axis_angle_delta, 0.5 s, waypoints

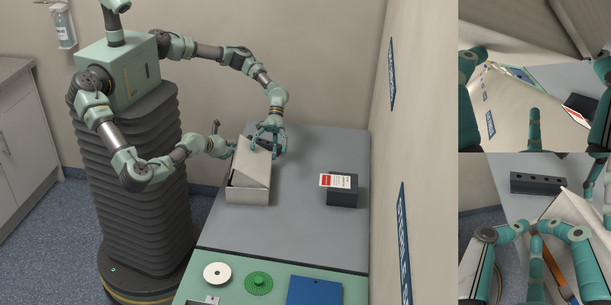R 419 123 118, 20 83 -52, 88 -38 -27, 13, tips 0 -16 147, 12 5 145, -11 10 146. L 576 160 120, 19 -77 -62, -4 62 -78, 128, tips 0 73 147, 61 -37 147, -62 -36 147. Base. Camera 1185 -1226 1191, -41 71 -58, 88 47 -4

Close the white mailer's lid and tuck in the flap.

right position: 0.4 0.1 -0.1; rotation: -0.40 0.80 -0.46 0.4; gripper: 2.1; thumb: 0.0 0.0 0.0; index: 0.4 1.3 0.4; middle: -0.2 -0.1 0.1
left position: -0.2 -0.1 -0.1; rotation: -0.15 0.97 0.19 0.7; gripper: 12.7; thumb: 0.0 -0.2 0.1; index: 0.3 0.2 0.0; middle: 0.0 0.0 0.0
base: 0.0 0.0 0.0
